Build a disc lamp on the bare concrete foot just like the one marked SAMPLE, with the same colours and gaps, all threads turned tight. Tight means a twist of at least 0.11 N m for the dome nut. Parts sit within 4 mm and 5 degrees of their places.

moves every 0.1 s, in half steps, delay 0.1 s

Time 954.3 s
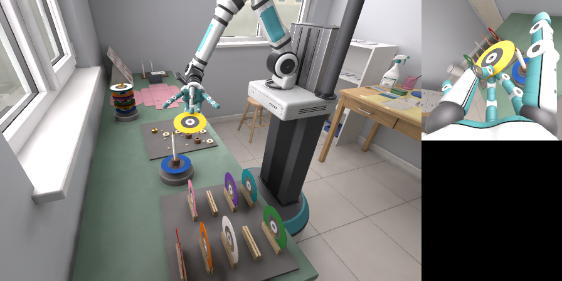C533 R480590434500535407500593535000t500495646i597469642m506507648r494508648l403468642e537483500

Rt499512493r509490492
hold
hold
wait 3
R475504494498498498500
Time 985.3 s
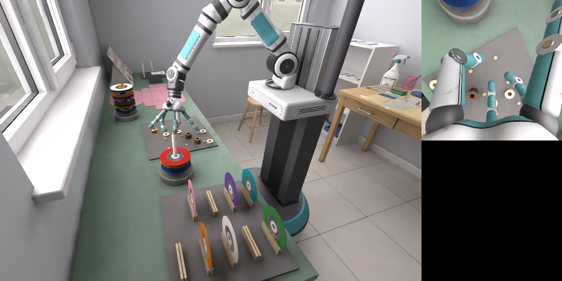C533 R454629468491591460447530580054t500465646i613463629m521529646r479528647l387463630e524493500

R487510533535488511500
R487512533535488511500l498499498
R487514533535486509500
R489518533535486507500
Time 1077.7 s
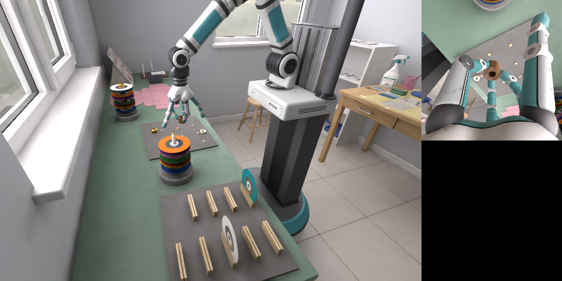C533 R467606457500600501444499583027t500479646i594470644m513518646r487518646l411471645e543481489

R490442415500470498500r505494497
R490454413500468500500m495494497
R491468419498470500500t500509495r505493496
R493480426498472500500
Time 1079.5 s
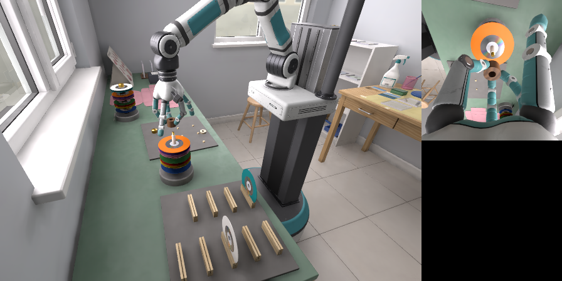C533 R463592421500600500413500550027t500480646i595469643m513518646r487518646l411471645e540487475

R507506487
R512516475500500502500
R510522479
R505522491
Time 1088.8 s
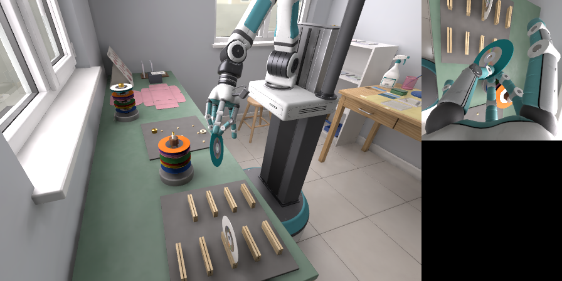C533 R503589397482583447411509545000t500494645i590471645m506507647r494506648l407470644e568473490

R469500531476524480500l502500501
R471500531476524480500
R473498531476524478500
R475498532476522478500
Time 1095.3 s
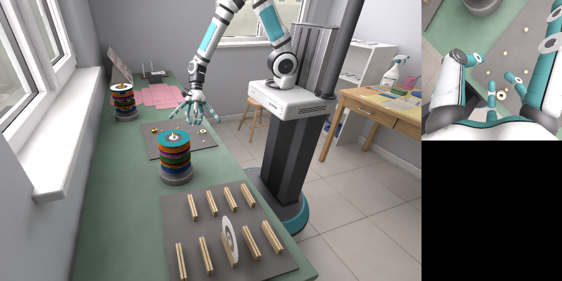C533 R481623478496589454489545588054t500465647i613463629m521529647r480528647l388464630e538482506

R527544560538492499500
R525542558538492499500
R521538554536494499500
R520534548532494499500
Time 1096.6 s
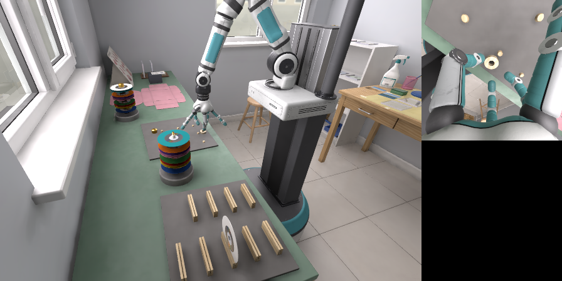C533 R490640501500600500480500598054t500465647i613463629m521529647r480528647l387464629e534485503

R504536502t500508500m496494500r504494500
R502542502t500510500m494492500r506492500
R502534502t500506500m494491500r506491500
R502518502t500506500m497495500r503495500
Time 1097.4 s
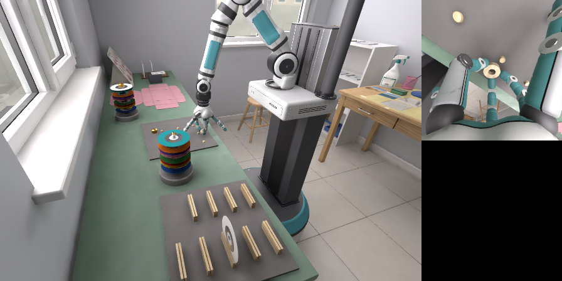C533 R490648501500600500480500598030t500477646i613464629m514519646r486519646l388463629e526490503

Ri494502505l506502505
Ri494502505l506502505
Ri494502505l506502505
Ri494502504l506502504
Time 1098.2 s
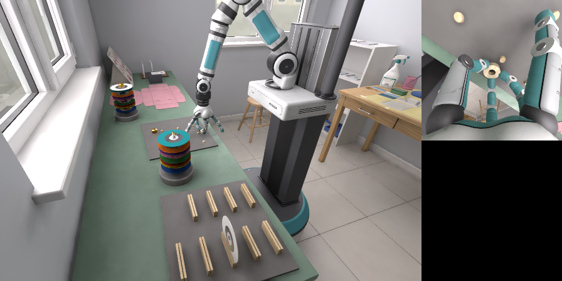C533 R490646501500600500480500598027t500479645i598468640m513518646r487518646l402468641e528489503

R488410457500490500500i495501503l506502503
R480418436500484500500
R475430422500482498500i499500500m493492495r507492495l503501501
R472436416500482498500
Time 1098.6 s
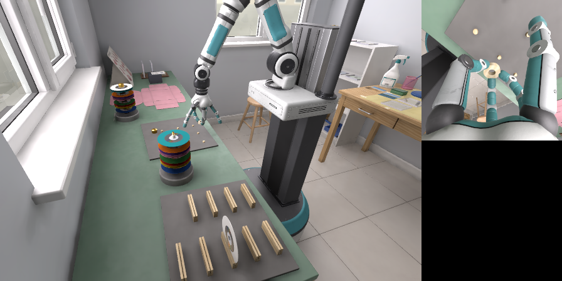C533 R488630494499600500474500597027t500479645i592470644m513518646r487517646l409470644e543480500

R472438414500480500500i499500500
R474438416500480500500i498501501
R474436416498480500500
R472436416498480500500
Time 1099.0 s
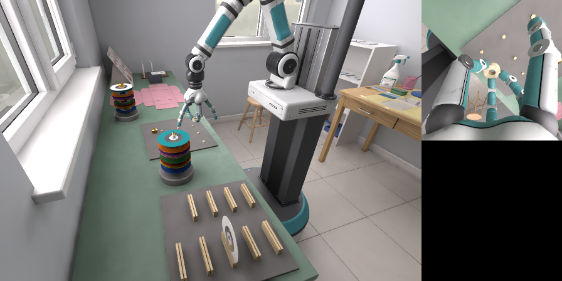C533 R481615473500600501459499591027t500479645i591470645m513518646r487518646l411471645e548478494

R472440416498480498500
R472444414498480498500
R472446412500480500500
R472454408500480500500
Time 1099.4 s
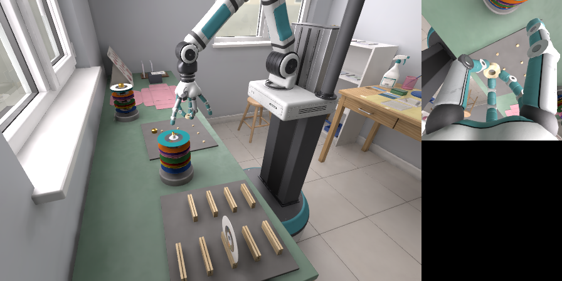C533 R475602455500600500445500584027t500479645i589471645m513518646r487518646l411471645e549478490

R472464408498480500500
R472478414498480500500
R475488424498482500500
R480498438498484500500
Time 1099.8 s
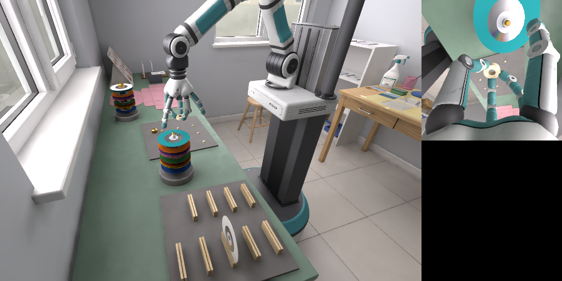C533 R469594435500600501433500575027t500479645i589471645m513518646r487518646l411471645e545482482

R483500449498488500500
R489500465500492500500
R494500478500494502500
R499498490
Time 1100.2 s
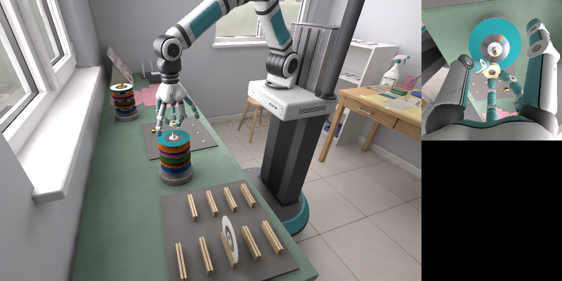C533 R465594423501600501427500568027t500479645i589471645m513518646r487518646l411471645e540487476

R500498498498500500500
hold
R500498504
hold
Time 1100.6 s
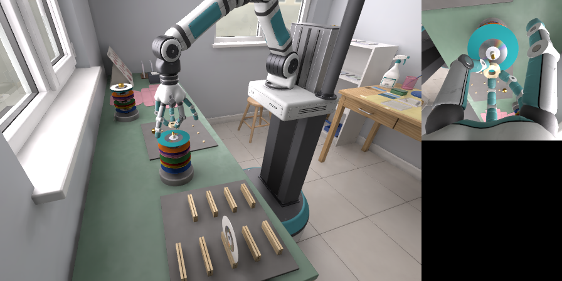C533 R464595421500600500426500567027t500479645i589471645m513518646r487518646l411471645e539488475

hold
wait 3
R503504488
R504512474500500502500
R504520478
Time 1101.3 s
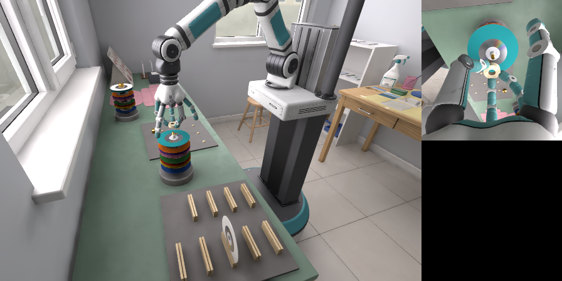C533 R464595420500600500426500567027t500479645i589471645m513518646r487518646l411471645e539488474

R503522492
R502522500t500511495r508492495
R502522502
R502522502
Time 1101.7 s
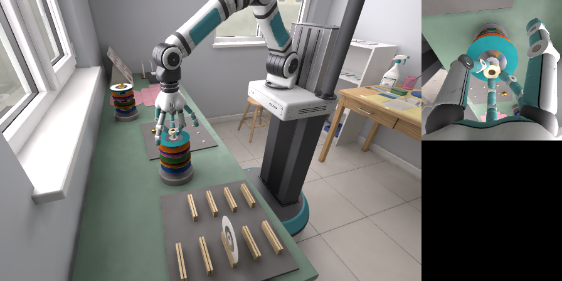C533 R465600417499600500426499567027t500479645i589471645m513518646r487518646l411471645e538490472

R500520502
R500512504
hold
hold
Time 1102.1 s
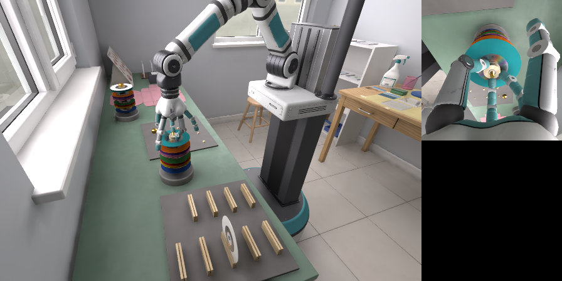C533 R465604417499600500426499567027t500479646i589471645m513518646r488518646l411471645e536491471

Rt500510495m493493496r507493496
Rt500507496m494495497r505495497
Rt500502499m498498499r502498499
Rt500499500m500500499r499500500
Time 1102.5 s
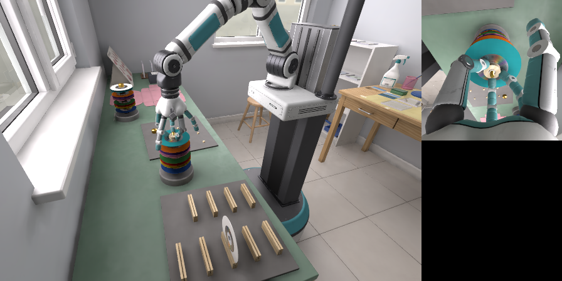C533 R465604417499600500426499567027t500479646i589471645m513518646r488518646l411471645e536491471

Rm500501500r500501500
Rm500501500r500501500
Rt500499500m500501500r499501500
Rt500496500i502499499m502503500r498503500l498499499
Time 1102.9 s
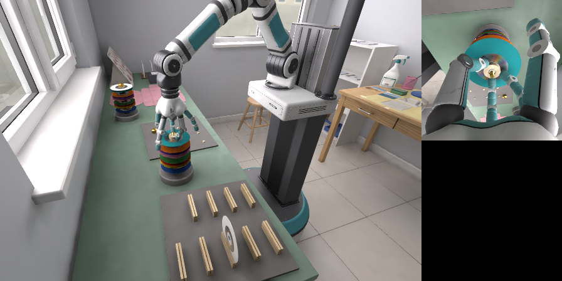C533 R465604417499600500426499567030t500478646i589471645m515519646r487519646l411471645e536491471

Rt500496500m502503500r497503500
Rt500496500m502503500r498503500
Ri509497495m500501500r499501500l490497495
R502492502i509497495
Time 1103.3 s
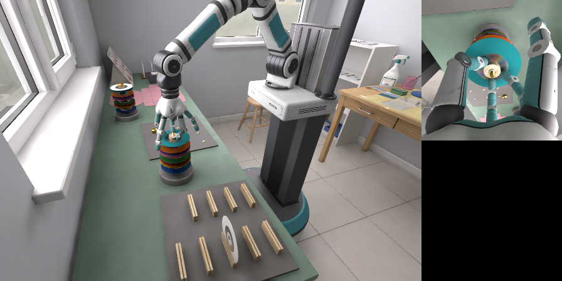C533 R465604417499600500426499567037t500474646i591470645m516522646r485522646l410470644e536491471

R502466500
R506442495500496500500i508498494l492498495
R523448466498486504500t500500501i510497492l490497493
R542470432499476506500i510497492m500501501r499501501l490497492
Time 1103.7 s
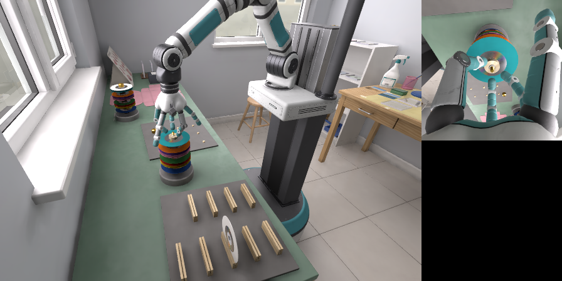C533 R465598416499600500425499566038t500473646i600467639m516522646r485522646l399467639e538489472

R552492413501470506500i508497494l493497494
R556504409501468508500t500499500i505498496
R556512409499468508500l496499496
R556514411499468508500i501500499
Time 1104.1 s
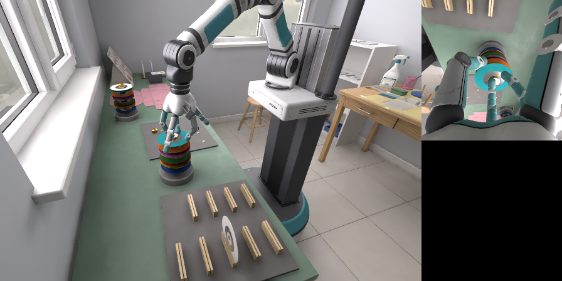C533 R475595399494600500413495550040t500472647i612464630m516523647r484523647l390464632e544490466

R554520411499468508500l497499497
R554526411499468508500l498499498
R554528411501468508500
R554526411501468508500l497499497
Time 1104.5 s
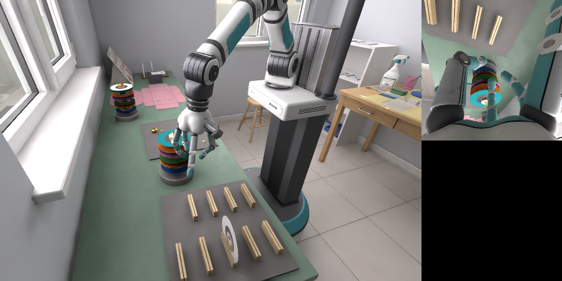C533 R486600379488599498404490528040t500472647i612464630m516523647r484523647l390464632e547494456

R554526411501468508500
R554526413501468508500
R554528413503468508500l497499497
R553526415503470508500
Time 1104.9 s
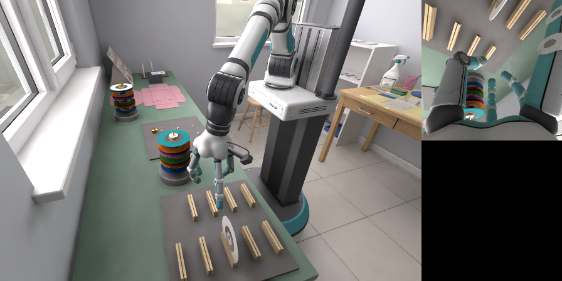C533 R498606359483599496401484504040t500472647i613464629m516523647r484523647l389464631e551502445

R547524423501472508500
R542522434501476508500
R535518445501480506500
R528514455500484504500
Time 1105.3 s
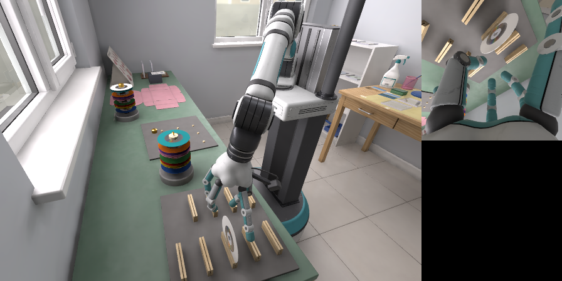C533 R508612342479598495404478483040t500472647i613464629m516523647r484523647l389464630e555513435

R519508470500490504500
R515504483500492502500
R507500491
hold
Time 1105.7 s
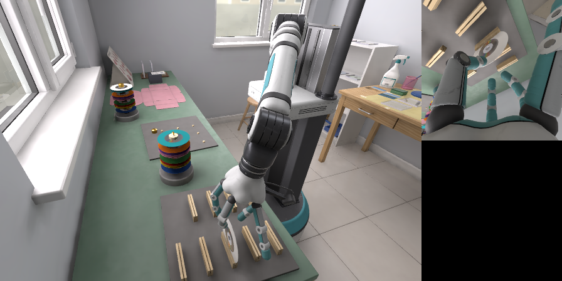C533 R512615334477597494406476474040t500472647i613464629m516523647r484523647l388464630e557520430

hold
hold
R502498504
hold
R502506502t500504500m498497500r502497500l499500499
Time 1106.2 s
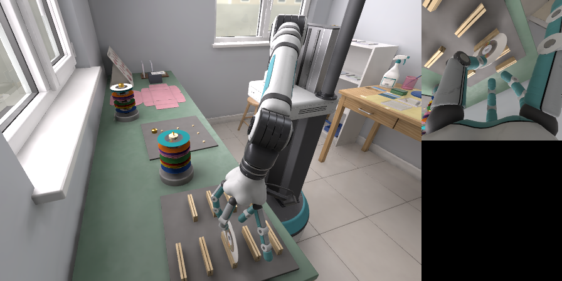C533 R512615334477597494406476474040t500472647i613464629m516523647r484523647l388464630e557520430

R500520504t500505500m497495500r503496500
R500532504t500505500r503495500
R500532504t500505500m497495500r503495500
R500522504t500505500m497495500r503495500
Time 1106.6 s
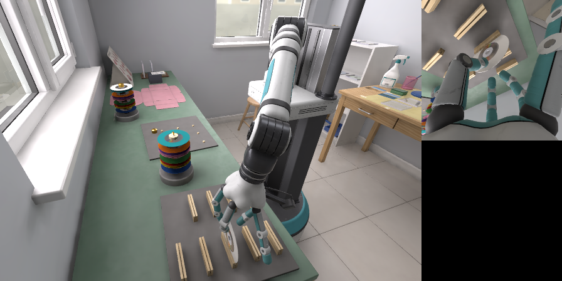C533 R512619334477597494406476474032t500476647i613464629m514519647r486519647l390464631e557522429

R500508504t500505500m497495500r504495500
Rt500505500m496495500r504495500
Rt500505500m496495500r504495500
Rt500505500m496495499r504495499
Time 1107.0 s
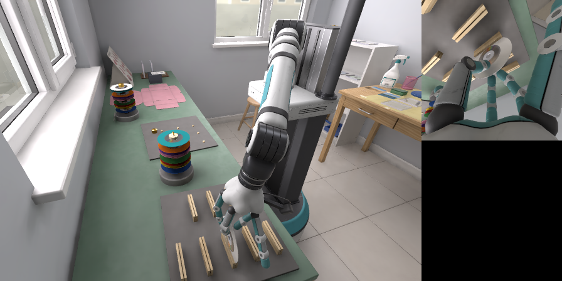C533 R512623334477597493406476474019t500482647i613464629m510514647r490514647l390464632e557523429

Rt500505500m496495499r504495499
Rt500505500m496495500r504495500
Rt500505500m497496500r503495500
Rt500505500m495494502r505494502
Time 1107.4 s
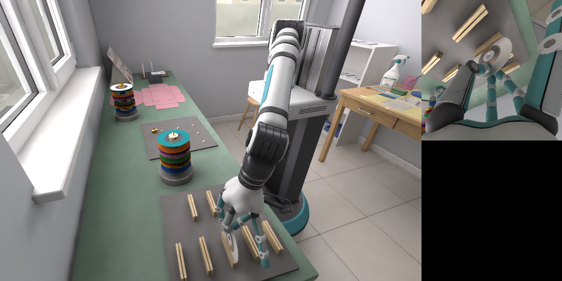C533 R512623334477597493406476474006t500489647i613464629m507509647r493509647l390464632e557523429

Rt500506500m495495501r505495501
Rt500503498m495495496r505495496
Rt500507494i496501504m493492490r508492490l501500500
Rt500512491i494502505m490489488r510489488l504501503
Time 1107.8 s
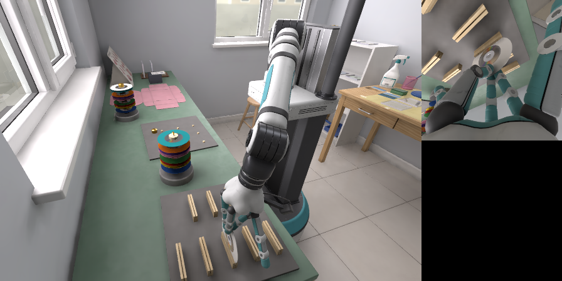C533 R512623334477597493406476474001t500493648i613464629m506506651r494506651l390464632e557523429

Ri494502505l506502505
R502484502t500510494i494502505l504501503
R502460502t500509494i494502505l503501502
R502434504500498502500i494502505
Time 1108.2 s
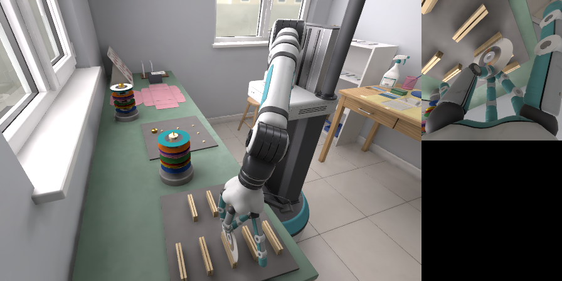C533 R512622334477597494406476474000t500494645i606466635m506506648r494506648l398467639e557523429

R500418504i494502504
R501406506500496502500
R499396510502492504500l497499498
R496402518507484507500i496501502l497499498
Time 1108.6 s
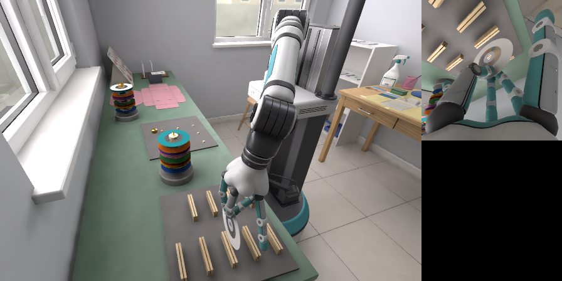C533 R512606334476597493407475472000t500494645i599468641m506506648r494506648l403468642e558515432

R492424525509474511500i495501503
R491452529509470515500
R489474531511468515500i496501502
R491488531513468515500
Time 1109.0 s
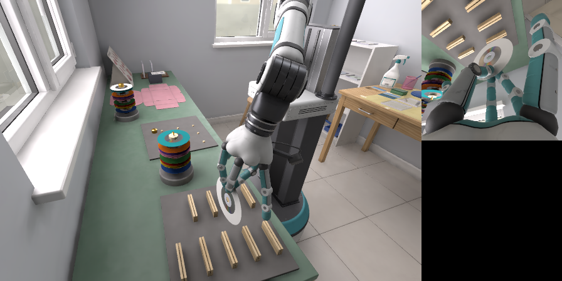C533 R510590339470595494416470456000t500494645i594469643m506506648r494506648l402468641e560506438

R489494531514468517500
R491496531514468517500t500509495i498501501
R491498531513468515500
R491496531515468515500
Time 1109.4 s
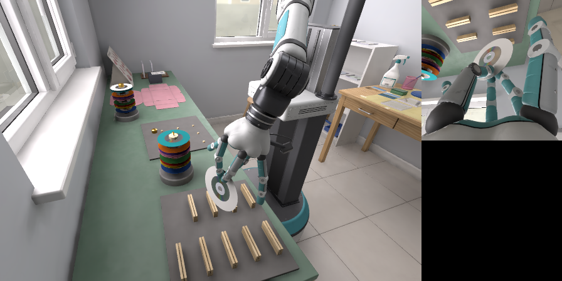C533 R507588345460592494433467434000t500494645i592470644m506506648r494506648l402468641e562500442

R491496531516470517500
R491496531518472516500
R491496529517470515500
R491498531517470515500
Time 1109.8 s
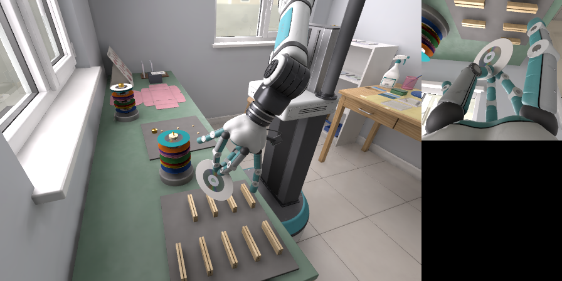C533 R505588351451587495454469417000t500494645i590471645m506506648r494506648l402468641e564496446

R489496531520472516500
R491496531520472516500
R491496531521472514500
R491496531521474514500
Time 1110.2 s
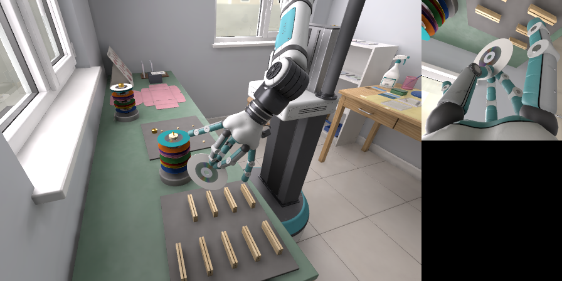C533 R502588357443582495477478405000t500494645i590471645m506506648r494506648l402468641e565493449

R489498531522474516500
R489498529522474516500
R491496531523476514500
R491496531523476514500
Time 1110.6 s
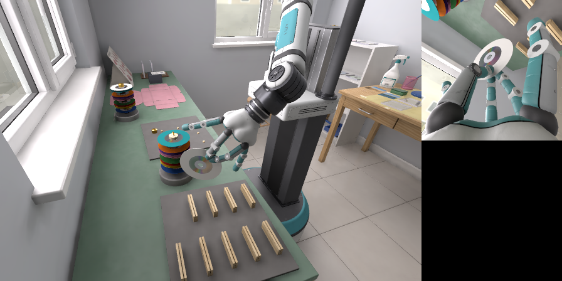C533 R499587363435576495498493400000t500494645i590471645m506506648r494506648l402468641e566490452

R491496531526476516500
R489498531526476516500
R489498531526476516500
R489498531525478514500
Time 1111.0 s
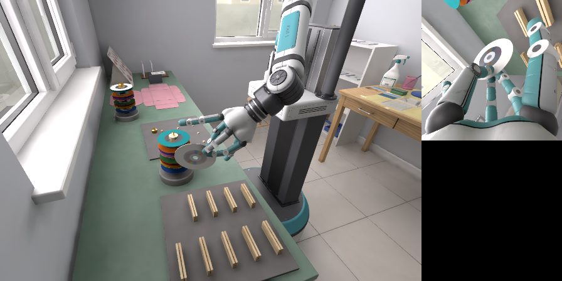C533 R497587369428569497516512402000t500494645i590471645m506506648r494506648l402468641e567488454

R491496531527480514500t500508495i499500500m490489490
R491498531528480516500
R489498531528478516500
R489498529527480514500
